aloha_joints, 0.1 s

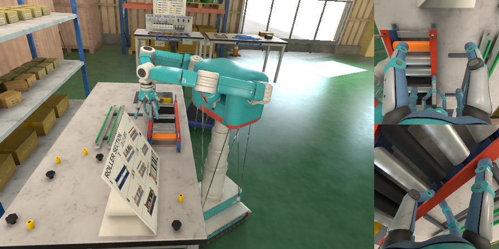R joints 91 55 -84 110 -83 78 -78, 422 -168 942, -2 2 -100, 87 -50 -2, 14, tips 0 -14 122, 90 0 114, 0 13 123, -93 0 112. L joints 109 16 -86 54 -69 89 74, 514 -25 1034, -1 0 -100, 96 27 -1, 126, tips 0 73 123, 73 0 123, 0 -73 123, -73 0 123. Torso joints 425. Base. Camera 976 961 1586, -51 -70 -49, -83 56 6
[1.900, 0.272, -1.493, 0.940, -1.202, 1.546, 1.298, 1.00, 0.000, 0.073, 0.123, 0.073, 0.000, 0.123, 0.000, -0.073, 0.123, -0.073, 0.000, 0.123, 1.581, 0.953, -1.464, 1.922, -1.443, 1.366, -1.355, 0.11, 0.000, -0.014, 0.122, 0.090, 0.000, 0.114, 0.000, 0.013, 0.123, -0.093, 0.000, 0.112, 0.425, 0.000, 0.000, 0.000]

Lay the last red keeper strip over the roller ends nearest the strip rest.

[1.900, 0.273, -1.493, 0.942, -1.202, 1.545, 1.299, 1.00, 0.000, 0.073, 0.123, 0.073, 0.000, 0.123, 0.000, -0.073, 0.123, -0.073, 0.000, 0.123, 1.562, 0.945, -1.482, 1.940, -1.495, 1.344, -1.328, 0.00, 0.000, 0.009, 0.107, 0.085, 0.000, 0.118, 0.000, -0.019, 0.098, -0.088, 0.000, 0.115, 0.425, 0.000, 0.000, 0.000]
